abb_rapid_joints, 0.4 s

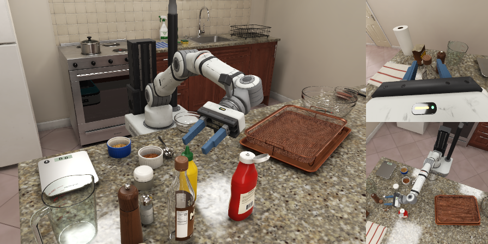R joints 3 49 45 110 -69 86, 824 -235 256, 29 -89 -34, -95 -31 1, 50. Torso joints 435. Camera 1319 -542 589, -79 43 -43, 47 88 1
MoveAbsJ [2.9,49.3,44.9,109.8,-68.9,86.3], vmax, fine, tool0;
g_MoveTo 49.6;
Set_torso [435.4];

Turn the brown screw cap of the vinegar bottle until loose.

MoveAbsJ [5.2,51.8,42.9,109.9,-66.6,85.9], vmax, fine, tool0;
